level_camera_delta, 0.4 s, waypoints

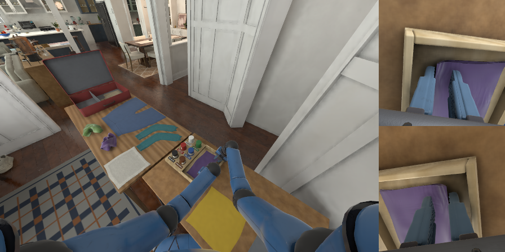R 203 844 517, -22 95 20, 72 30 -63, 22. L 71 845 366, -22 96 19, -72 -29 63, 22. Base. Camera 877, -1 69 72, 100 1 0

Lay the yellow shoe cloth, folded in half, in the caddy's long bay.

R504444495477500474500 L505444496478500474500 B500500500
